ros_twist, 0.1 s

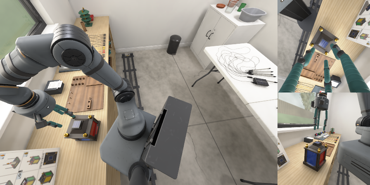R 393 124 317, 0 0 -100, -19 98 0, 66. Base. Camera -31 107 838, 23 -48 -85, -90 -43 0

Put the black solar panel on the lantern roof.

twist: {linear: {x: -0.002, y: -0.001, z: 0.011}, angular: {x: 0.00, y: 0.00, z: 0.00}}
gripper: {position: 0.066}
cmd_vel: {linear: {x: 0.000, y: 0.000}, angular: {z: 0.00}}
